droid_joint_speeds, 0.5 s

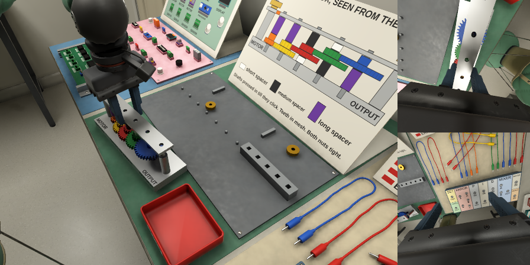R joints 135 67 -109 103 -68 108 -144, 659 -479 283, 0 0 -100, 0 -100 0, 110. L joints 114 38 -96 132 110 -84 11, 511 46 99, 0 0 -100, -99 -17 0, 33. Torso joints 482. Camera 421 -437 485, 34 63 -70, 86 -51 -4

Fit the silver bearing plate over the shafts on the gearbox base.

[0.00, 0.00, 0.00, 0.00, 0.00, 0.00, 0.00, 0.00, 0.00, 0.00, -0.03, 0.01, -0.02, 0.03, 0.00, 1.00, 0.001]
